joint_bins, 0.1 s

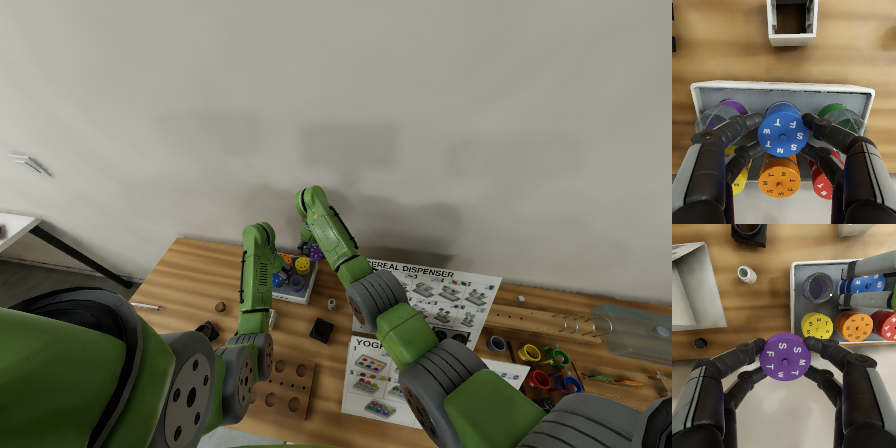R joints -38 34 30 34 139 121 90, 533 151 195, 0 0 -100, 6 100 0, 39, tips 18 -26 145, 18 29 146, -18 29 146, -18 -26 146. L joints 15 9 0 97 129 136 22, 461 301 97, 0 0 -100, 3 100 0, 39, tips 19 26 146, 18 -29 146, -18 -29 146, -18 26 145. Torso joints 818. Base. Camera 111 15 880, 63 10 -77, 16 -99 0

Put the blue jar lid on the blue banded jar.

128 128 128 128 128 128 128 49 128 128 128 128 128 128 128 128 128 128 128 128 128 128 128 128 128 128 128 49 128 128 128 128 128 128 128 128 128 128 128 128 128 128 128 128
